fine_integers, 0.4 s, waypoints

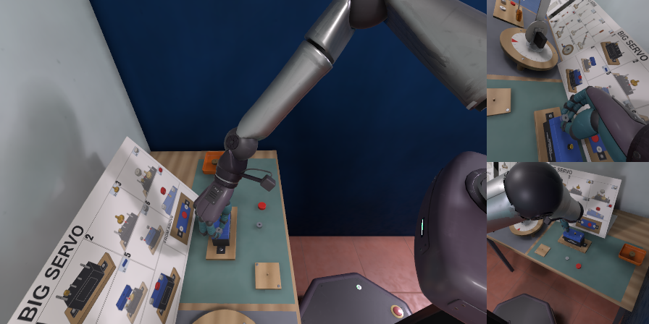R 503 191 91, 0 0 -100, 7 100 0, 8, tips 13 34 124, 23 58 125, 5 56 125, -10 43 56, -22 42 51. Base. Camera 257 384 616, 46 -57 -69, -79 -61 -3
50284,19114,9144,-1136,-31353,-71,791,1286,3427,12439,2348,5828,12488,538,5608,12462,-1032,4287,5618,-2200,4189,5082,0,0,0

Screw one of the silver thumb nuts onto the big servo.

50317,19110,9094,-17628,-26013,-156,0,1795,5525,11740,2195,4997,12173,538,4946,12165,-1067,4235,5599,-2132,4109,5149,-41,-9,0
